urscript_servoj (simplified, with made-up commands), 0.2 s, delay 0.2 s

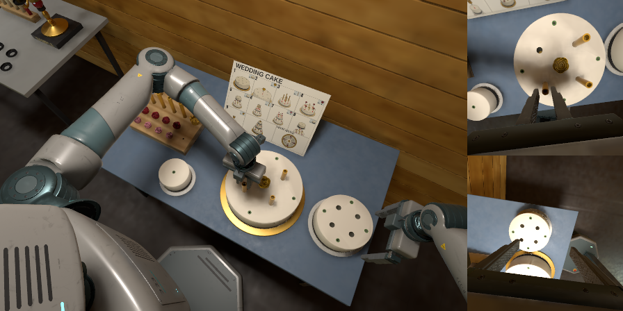R joints 108 54 -123 100 -75 67 -66, 593 -346 296, -4 14 -99, -97 -26 0, 128. L joints 82 25 -104 116 76 -78 108, 487 63 195, 0 0 -100, 26 -97 0, 30. Torso joints 780. Base. Camera 231 -172 1116, 30 33 -90, 69 -72 -3
right: servoj([1.8862, 0.9368, -2.1467, 1.7466, -1.3031, 1.1642, -1.1492])
right: rq_move(0)
left: servoj([1.4364, 0.4389, -1.8118, 2.0196, 1.3215, -1.3580, 1.8831])
left: rq_move(194)
set_torso([0.780])
set_base([0.000, 0.000, 0.0000])

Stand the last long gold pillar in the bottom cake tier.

right: servoj([1.8888, 0.9362, -2.1461, 1.7475, -1.3024, 1.1665, -1.1475])
left: servoj([1.5597, 0.6228, -1.7675, 2.1114, 1.4519, -1.4008, 1.7831])
set_torso([0.779])
set_base([0.000, 0.000, 0.0001])
